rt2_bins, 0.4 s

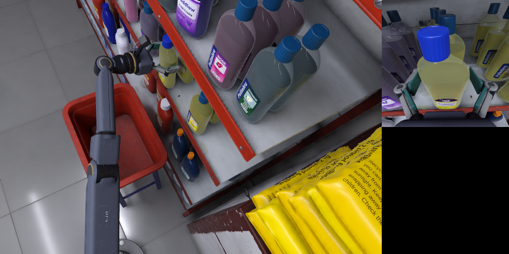R 587 538 137, 97 -2 -26, -2 -100 -1, 92. Camera 308 65 847, 28 29 -92, 87 -48 12

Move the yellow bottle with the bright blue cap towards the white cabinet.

0 129 129 113 128 128 128 10
